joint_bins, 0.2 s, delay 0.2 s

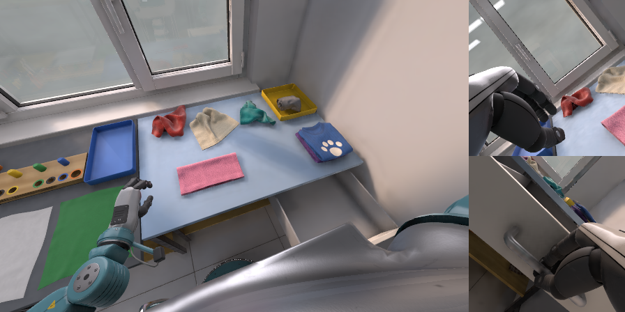R joints -38 58 -58 74 -103 -76 168, 41 -439 623, 38 0 -92, 92 0 38, 0, tips 15 43 123, 22 52 125, 4 49 124. L joints 15 50 -60 134 -45 -58 85, 426 140 847, 61 -18 -77, -77 10 -63, 20, tips 15 -29 124, 21 -64 125, 4 -64 125. Torso joints 263. Base. Head -20 54. Camera 154 -25 1308, 55 -20 -81, -34 -94 0

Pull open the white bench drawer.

127 127 126 124 127 127 130 0 128 128 128 128 128 128 128 128 128 128 128 128 128 128 128 128 55 128 128 128 128 128 128 128 128 128 128 128 128 128 128 128
